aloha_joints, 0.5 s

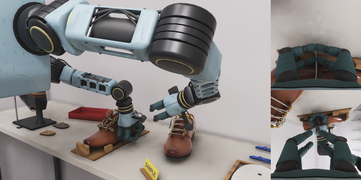R joints 33 84 -58 102 -31 51 -7, 431 -260 165, 21 84 -50, -97 25 0, 15, tips 19 -15 131, 19 15 131, -19 15 131, -19 -15 131. L joints 60 -8 -92 60 52 -72 73, 465 -117 17, 20 -5 -98, -98 3 -21, 0, tips 19 4 110, 19 -6 110, -19 -6 110, -19 8 110. Torso joints 772. Base. Camera -231 -683 396, 77 61 -18, 62 -79 -2
[1.054, -0.145, -1.598, 1.053, 0.905, -1.258, 1.268, 0.00, 0.019, 0.004, 0.110, 0.019, -0.006, 0.110, -0.019, -0.006, 0.110, -0.019, 0.008, 0.110, 0.567, 1.467, -1.016, 1.783, -0.548, 0.882, -0.128, 0.13, 0.019, -0.015, 0.131, 0.019, 0.015, 0.131, -0.019, 0.015, 0.131, -0.019, -0.015, 0.131, 0.772, 0.000, 0.000, 0.000]

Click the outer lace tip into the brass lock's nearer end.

[1.113, -0.132, -1.522, 1.156, 0.978, -1.285, 1.293, 0.00, 0.019, -0.005, 0.103, 0.019, 0.007, 0.099, -0.019, 0.007, 0.099, -0.019, -0.005, 0.100, 0.568, 1.466, -1.016, 1.783, -0.549, 0.881, -0.127, 0.13, 0.019, -0.016, 0.131, 0.019, 0.016, 0.131, -0.019, 0.016, 0.131, -0.019, -0.016, 0.131, 0.772, 0.000, 0.000, 0.000]
